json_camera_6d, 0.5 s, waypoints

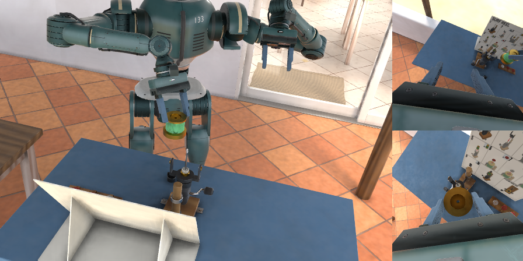R -61 -46 1228, 20 97 16, -83 26 -50, 65. L 259 -209 1312, -10 97 -21, -99 -10 1, 68. Base. Camera 970, 9 -83 -56
{"right": {"position": [-0.061, -0.046, 1.228], "rotation": [0.522, 0.034, -0.852, -0.828, 0.257, -0.498], "gripper": 0.065}, "left": {"position": [0.259, -0.209, 1.312], "rotation": [0.012, -0.205, -0.979, -0.995, -0.102, 0.009], "gripper": 0.068}, "base": [0.000, 0.000, 0.000]}

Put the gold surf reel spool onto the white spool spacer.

{"right": {"position": [-0.021, 0.001, 1.189], "rotation": [0.522, 0.028, -0.853, -0.828, 0.258, -0.498], "gripper": 0.055}, "left": {"position": [0.259, -0.209, 1.312], "rotation": [0.012, -0.205, -0.979, -0.995, -0.102, 0.009], "gripper": 0.068}, "base": [0.000, 0.000, 0.000]}
